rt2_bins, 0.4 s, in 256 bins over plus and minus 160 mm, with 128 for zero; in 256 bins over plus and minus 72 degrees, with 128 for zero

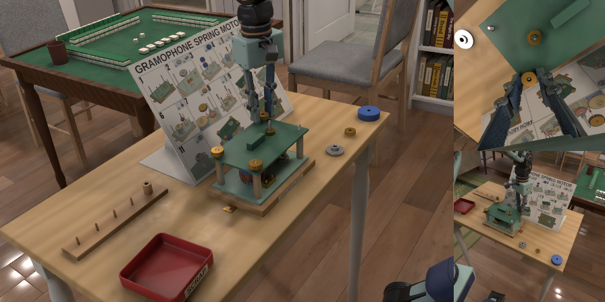R 507 -190 125, 0 -1 -100, 59 81 -1, 28. Camera 189 698 611, 36 -77 -53, -92 -37 -10

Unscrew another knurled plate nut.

0 128 128 128 127 127 76 186
